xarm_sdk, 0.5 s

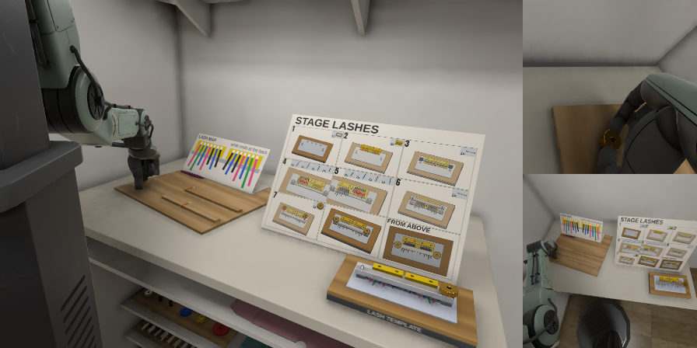R 635 25 9, 3 0 -100, 100 3 3, 9, tips 22 36 129, 24 75 131, 8 52 79, -13 50 71. Base. Camera -353 -258 384, 94 -8 -32, -8 -100 3
arm.set_servo_cartesian([635.3, 24.6, 9.4, 178.0, -0.1, 91.9])
arm.set_gripper_position(63)
arm.move_thumb(22.1, 35.7, 128.6)
arm.move_index(23.6, 74.7, 130.7)
arm.move_middle(8.2, 52.0, 79.1)
arm.move_ring(-13.4, 49.6, 70.9)
base.move(0.0, 0.0, 0.0)

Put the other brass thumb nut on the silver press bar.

arm.set_servo_cartesian([585.8, -27.3, 44.1, 178.1, -0.1, 91.9])
arm.set_gripper_position(0)
arm.move_thumb(22.4, 42.1, 126.0)
arm.move_index(24.7, 67.9, 127.3)
arm.move_middle(8.3, 54.0, 75.5)
arm.move_ring(-13.4, 51.3, 67.1)
